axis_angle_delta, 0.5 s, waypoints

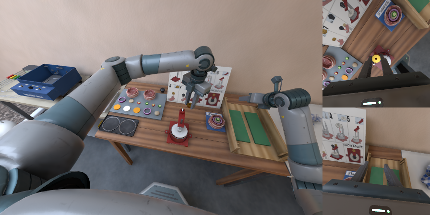R 692 -396 192, 71 0 -71, -1 -100 0, 60. L 568 -60 210, 1 -1 -100, -67 -75 0, 30. Base. Camera 133 13 668, 64 13 -76, 20 -98 0

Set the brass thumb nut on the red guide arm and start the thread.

right position: 0.0 0.0 0.0
left position: -2.8 4.3 1.6; rotation: 0.03 0.17 0.99 5.8; gripper: 0.0
base: 0.0 0.0 0.0
